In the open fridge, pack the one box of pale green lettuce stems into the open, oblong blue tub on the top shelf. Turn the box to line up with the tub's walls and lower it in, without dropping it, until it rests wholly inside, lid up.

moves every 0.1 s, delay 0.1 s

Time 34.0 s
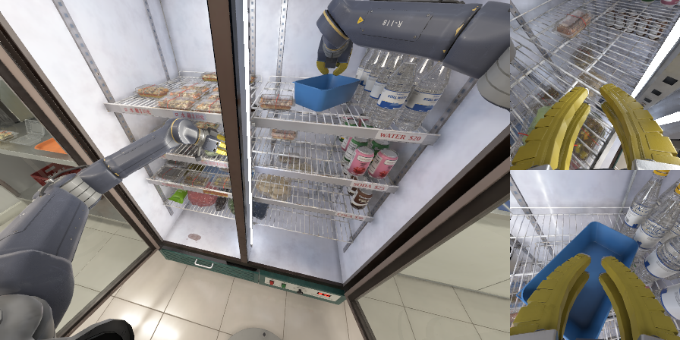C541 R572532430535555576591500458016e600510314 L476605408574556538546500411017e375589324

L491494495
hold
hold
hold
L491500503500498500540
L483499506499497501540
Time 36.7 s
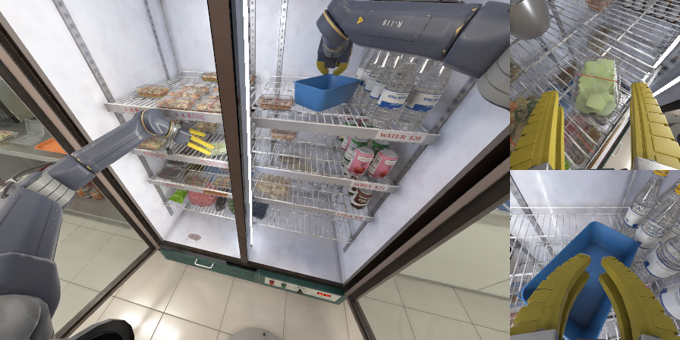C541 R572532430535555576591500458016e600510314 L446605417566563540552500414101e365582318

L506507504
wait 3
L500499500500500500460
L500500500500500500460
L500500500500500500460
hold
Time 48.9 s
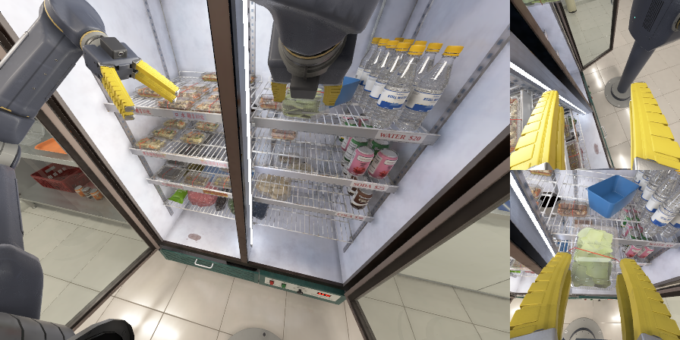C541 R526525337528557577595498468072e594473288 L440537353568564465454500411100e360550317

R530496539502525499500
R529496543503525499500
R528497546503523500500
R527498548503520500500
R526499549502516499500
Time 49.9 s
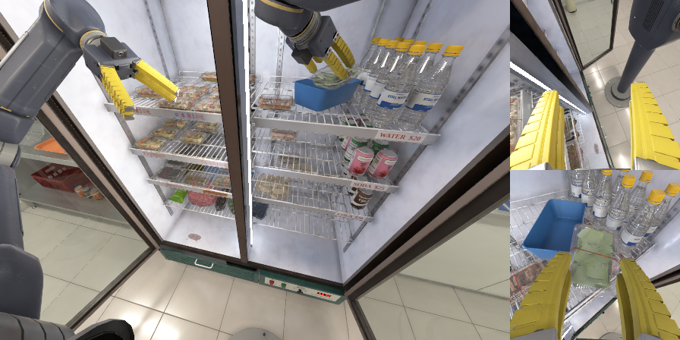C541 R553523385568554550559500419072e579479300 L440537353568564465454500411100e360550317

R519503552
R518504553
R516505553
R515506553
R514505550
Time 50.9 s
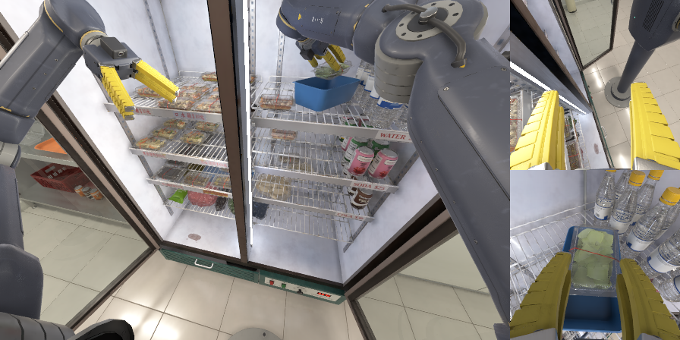C541 R568528431568554550559500419072e560509322 L440537353568564465454500411100e360550317

hold
hold
R500508500499500501500
R500518500498500503500
R500523500498500503500
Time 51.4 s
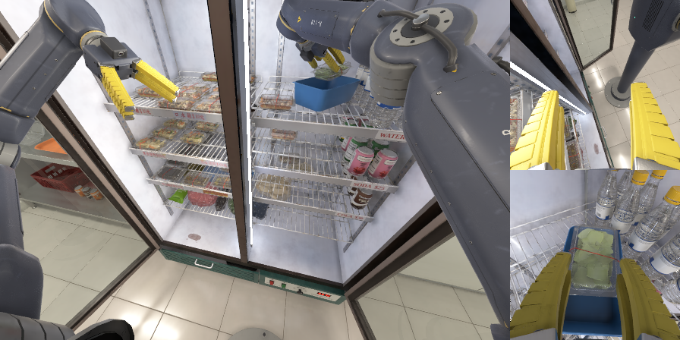C541 R568530432568554550559500420072e559511323 L440537353568564465454500411100e360550317

R500524500498500504500
R499525500497500504500
R500524500497500504500
R500523500497500504500
R500522500497500503500
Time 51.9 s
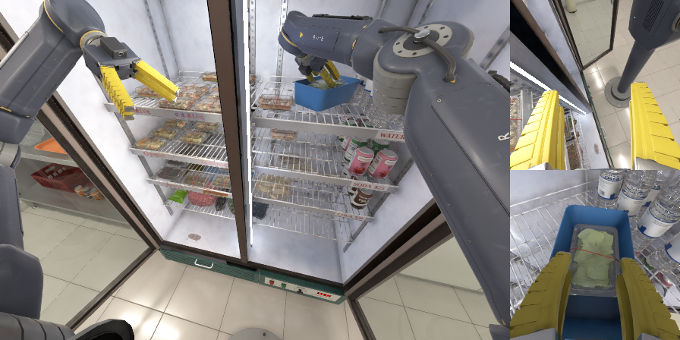C541 R568543432563561547559500420072e563515325 L440537353568564465454500411100e360550316

R499518500498500502500
R499512500
R500509499
R500509500
hold
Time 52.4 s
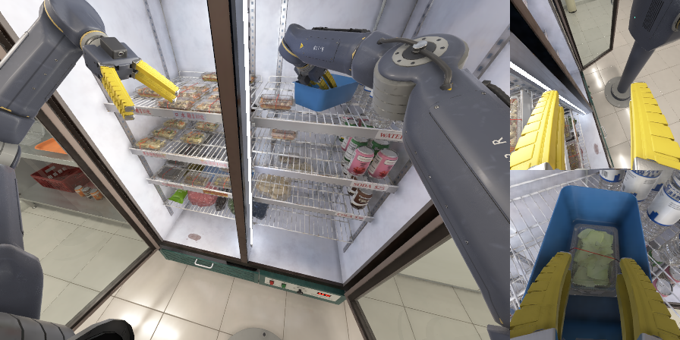C541 R568551432562564545559500419072e565518326 L440537353568564465454500411100e360550317

R500501500
hold
hold
R500500500500500500511
hold
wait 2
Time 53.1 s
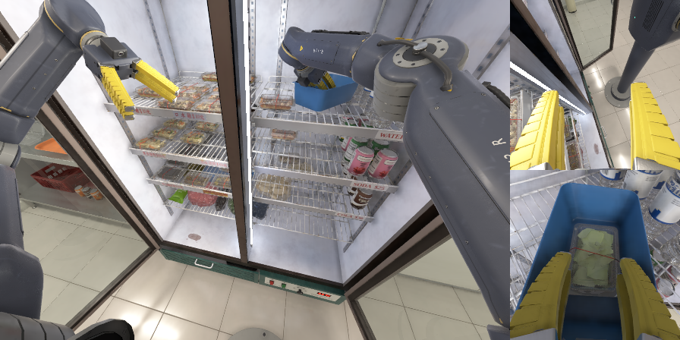C541 R568552432562564546559500420077e565519326 L440537353568564465454500411100e360550317

hold
hold
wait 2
R500496500
R500488500
R500480500
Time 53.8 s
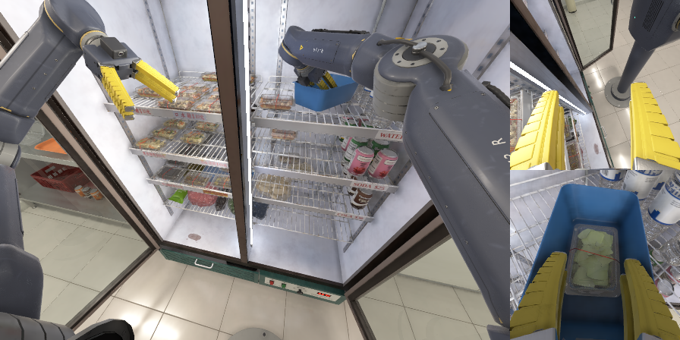C541 R568551432562564546559500419084e565519326 L440537353568564465454500411100e360550317

R500476500501500498500
R500472499503500495500
R500467498506499492500
R501467495506498493500
R502474491504496495500
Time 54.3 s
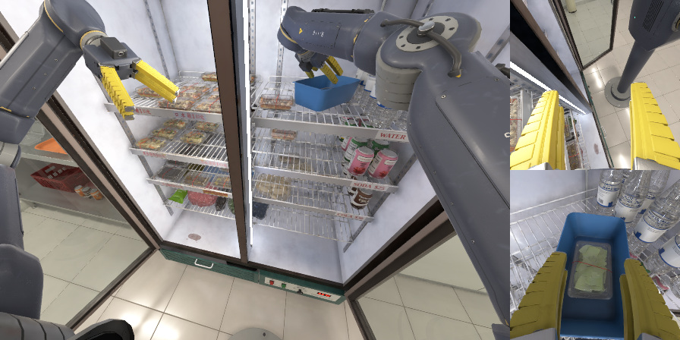C541 R568536431566556550560500420084e562513324 L440537353568564465454500411100e360550317

R502485491502496498500
R502494495
R500499499
hold
hold
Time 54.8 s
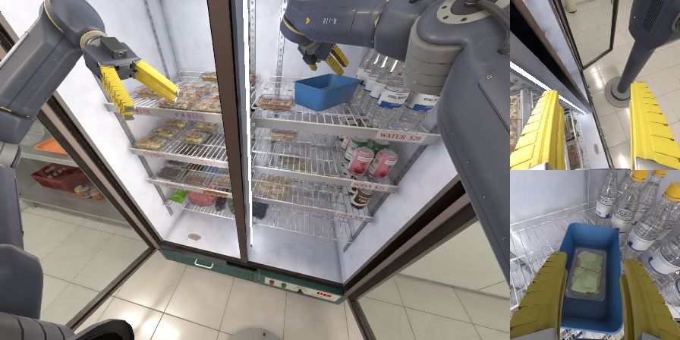C541 R568530429566553554563500423084e569506320 L440537353568564465454500411100e360550316

R505501491499498501460
R510503480498496501460e537488488
R516503471498495502460
R516504467497494503500
R516504465496494503500
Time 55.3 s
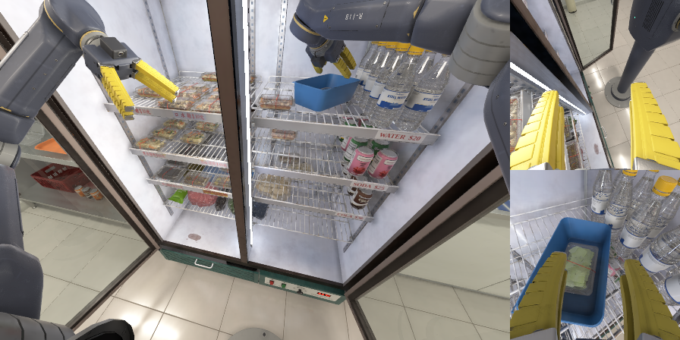C541 R573531420561555557568500427081e582501316 L440537353568564465454500411100e360550316

R517505465497494504460
R516509467497494504460
R514513471497495503465
R508521482497497502500
R503528494
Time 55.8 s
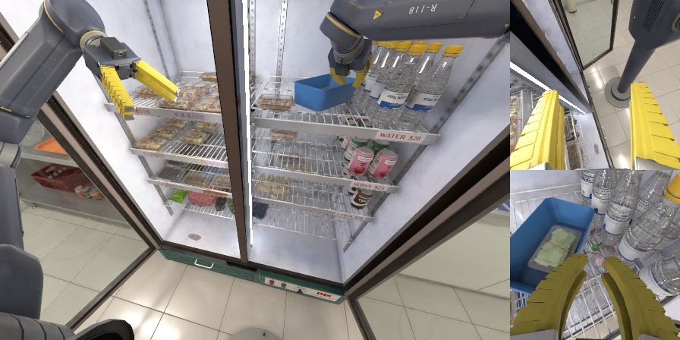C541 R580536403552560560575500434018e606497304 L440537353568564465454500411100e360550317

R500533501
R498532502
R497528503
R496524505
R493514509500499500500
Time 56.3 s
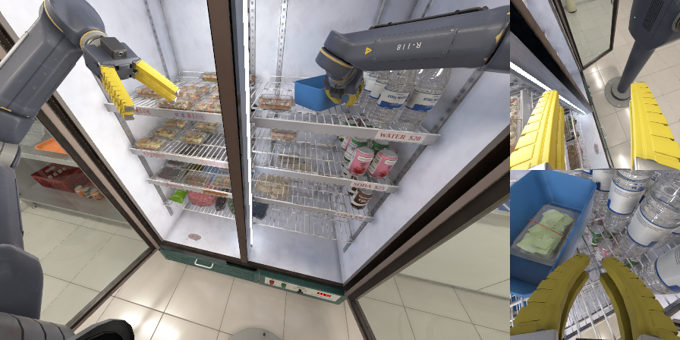C541 R580552403552562559575500434017e609504306 L440537353568564465454500411100e360550317

R490505512
R487500514500499500500
R485501516500499500500
R484501516500498500500
R484500516
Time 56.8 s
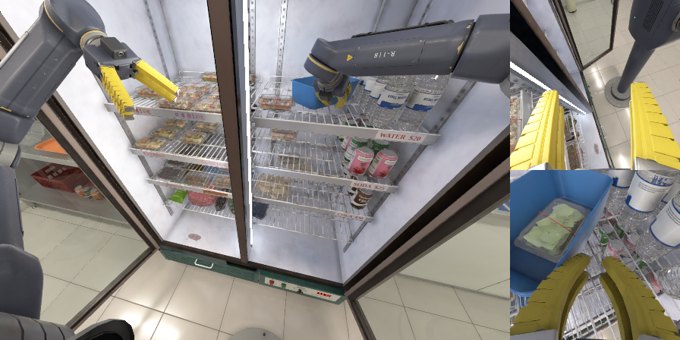C541 R574555411551562560576500436017e603508312 L440537353568564465454500411100e360550317

R485499517500498500500
R485500518
R486500518500498500500
R486500518
R487500519501498500500
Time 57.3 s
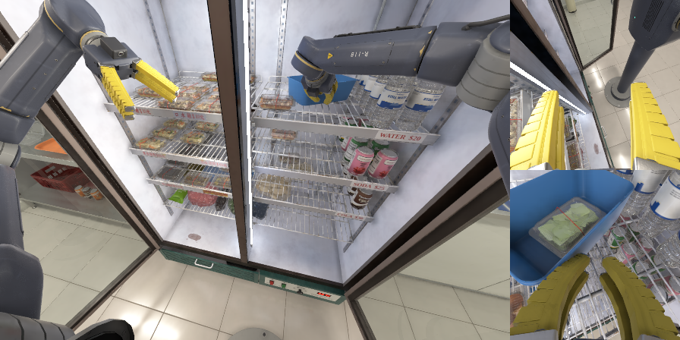C541 R566554420549562561578500438017e594511317 L440537353568564465454500411100e360550317

R487500519
R488500518
R490500516500498500500
R495500509
R499500503
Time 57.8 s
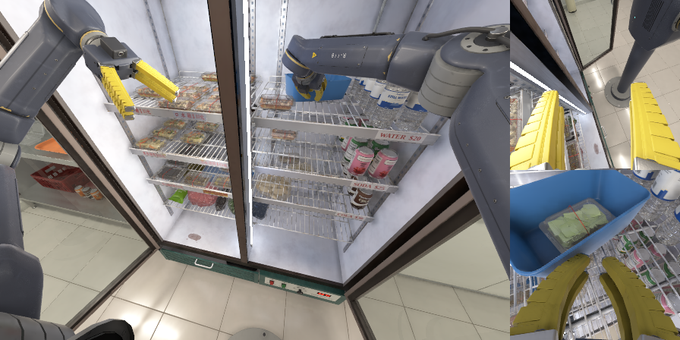C541 R560554429547562563580500440017e584515322 L440537353568564465454500411100e360550317

hold
hold
R502491494500500500540
R504481486500500499540
R506470478501500499540
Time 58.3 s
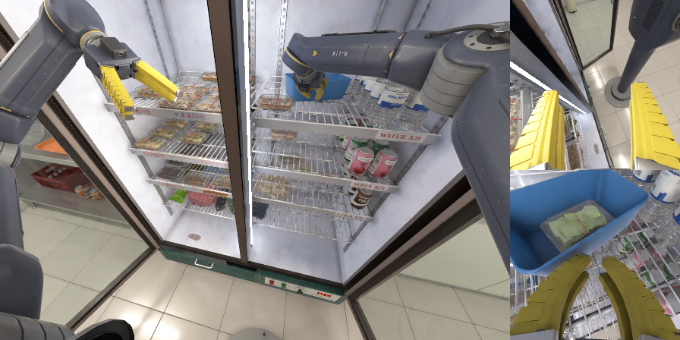C541 R560552427547562563580500440017e584515322 L440537353568564465454500411100e360550316

R505465473502499499540
R500461469504497497540
R494461466507496495540
R491462466508495495540
R491465469508495495539
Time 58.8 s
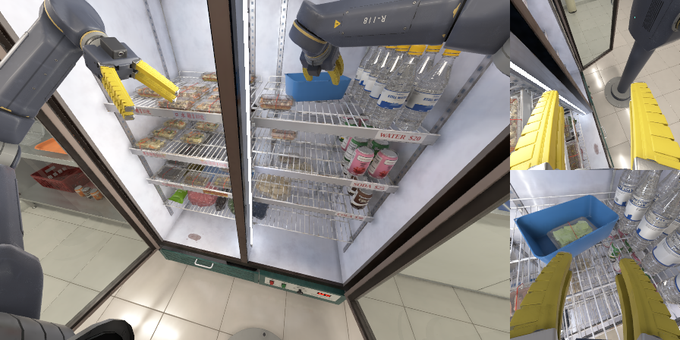C541 R560533412547553570583500444078e593499311 L440537353568564465454500411100e360550317

R493473475507497495500
R493482483505498496500
R496490492
hold
hold
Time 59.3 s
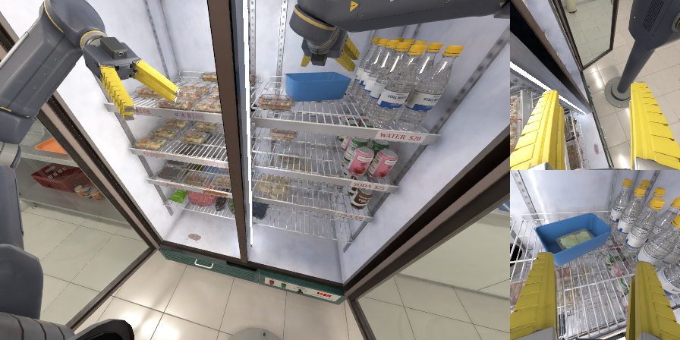C541 R557522402546544577586500449110e597489303 L440537353568564465454500411100e360550317

hold
hold
hold
hold
hold
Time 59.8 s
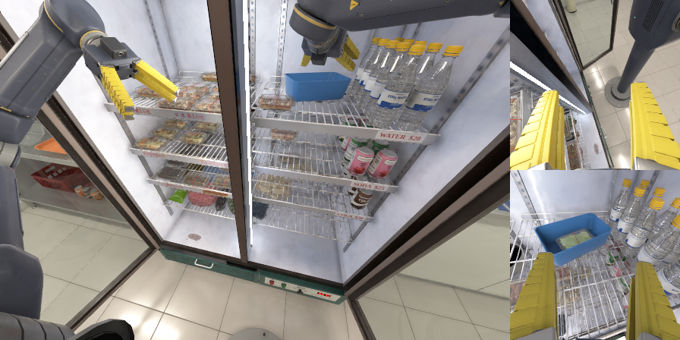C541 R557522402546544577586500448110e596489303 L440537353568564465454500411100e360550317

hold
hold
hold
hold
hold
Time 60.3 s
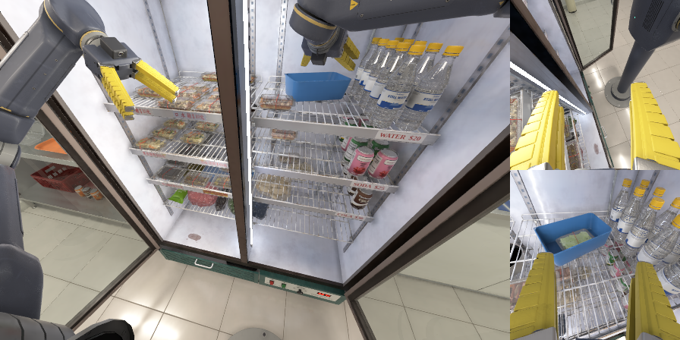C541 R557522402546544577586500448110e596489303 L440537353568564465454500411100e360550317

done
